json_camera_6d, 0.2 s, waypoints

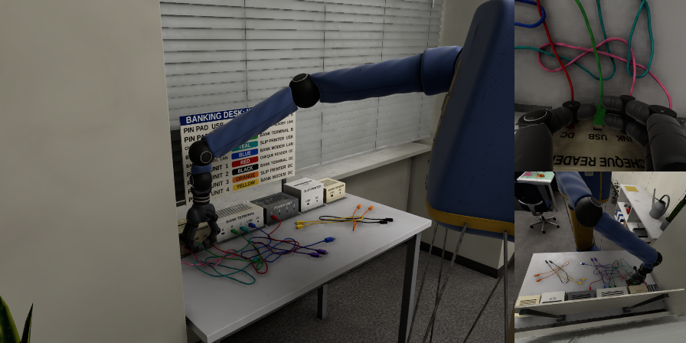R -205 278 1478, -4 95 29, -74 17 -65, 8, tips 0 -17 158, 15 11 159, -15 16 160. Camera 721, -2 -96 -29
{"arm": {"position": [-0.205, 0.278, 1.478], "rotation": [0.668, 0.244, -0.703, -0.743, 0.170, -0.647], "gripper": 0.008, "thumb": [0.000, -0.017, 0.158], "index": [0.015, 0.011, 0.159], "middle": [-0.015, 0.016, 0.160]}}

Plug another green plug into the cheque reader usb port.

{"arm": {"position": [-0.209, 0.280, 1.487], "rotation": [0.658, 0.220, -0.720, -0.753, 0.174, -0.635], "gripper": 0.000, "thumb": [0.000, -0.003, 0.150], "index": [0.015, 0.001, 0.154], "middle": [-0.015, 0.004, 0.154]}}
